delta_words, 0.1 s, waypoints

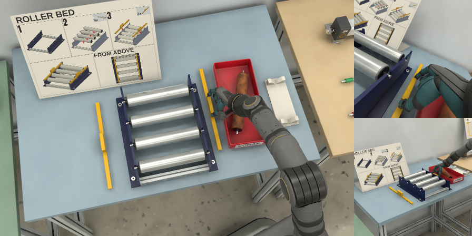R 120 1246 555, -42 90 -9, -20 0 98, 36, tips 13 6 105, 12 72 105, 5 37 58. Camera 1284, 1 93 38, 100 -1 0

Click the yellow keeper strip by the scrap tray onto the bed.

R left 17 up 59 near 22 tipaway 1 tipright 7 close 14t502527495i503473496m500500498
